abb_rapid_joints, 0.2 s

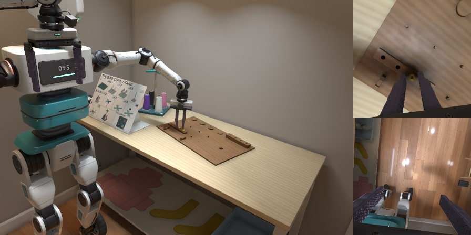R joints 150 28 -122 87 -40 97 -133, 410 -162 458, 0 0 -100, 0 -100 0, 128. L joints 33 91 -58 85 -86 65 -66, 333 602 38, 0 0 -100, 86 50 0, 27. Torso joints 400. Base. Camera 1185 -557 701, -56 73 -39, 78 63 6
T_ROB_R: MoveAbsJ [150.5,27.7,-122.0,87.1,-39.6,96.9,-132.8], vmax, fine, tool0;
T_ROB_R: g_MoveTo 128.0;
T_ROB_L: MoveAbsJ [32.7,91.3,-57.7,85.0,-86.3,65.2,-66.5], vmax, fine, tool0;
T_ROB_L: g_MoveTo 27.3;
Set_torso [400.0];
Set_base [0.0,0.0,0.0];

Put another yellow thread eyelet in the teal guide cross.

T_ROB_L: MoveAbsJ [32.4,90.9,-57.9,84.7,-86.4,64.7,-66.5], vmax, fine, tool0;
Set_base [-0.1,0.0,0.0];
